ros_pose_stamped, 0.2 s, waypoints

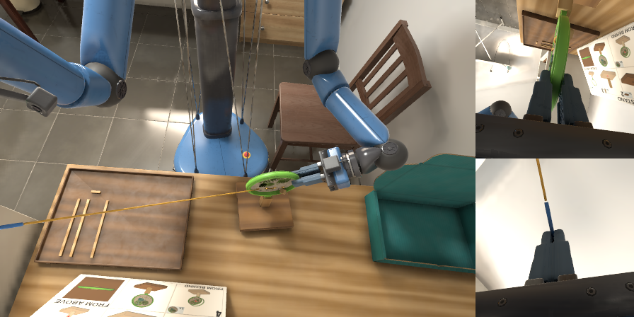R 682 -373 576, 90 6 -43, 25 75 62, 2. L 556 109 227, -8 -86 -50, 100 -9 0, 14. Base. Camera 786 -133 857, -44 14 -89, 19 98 6
right_pose: {position: {x: 0.6822, y: -0.3732, z: 0.5762}, orientation: {x: 0.286, y: 0.795, z: 0.213, w: 0.491}}
right_gripper: {position: 0.0025}
left_pose: {position: {x: 0.5560, y: 0.1092, z: 0.2266}, orientation: {x: 0.638, y: 0.584, z: -0.370, w: 0.339}}
left_gripper: {position: 0.0136}
base: {forward: 0.0000, left: 0.0000, turn_left: 0.000}

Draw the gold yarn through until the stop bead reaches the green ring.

right_pose: {position: {x: 0.6822, y: -0.3734, z: 0.5764}, orientation: {x: 0.286, y: 0.795, z: 0.212, w: 0.491}}
right_gripper: {position: 0.0000}
left_pose: {position: {x: 0.5559, y: 0.1094, z: 0.2266}, orientation: {x: 0.638, y: 0.585, z: -0.369, w: 0.339}}
left_gripper: {position: 0.0000}
base: {forward: 0.0000, left: 0.0001, turn_left: 0.000}
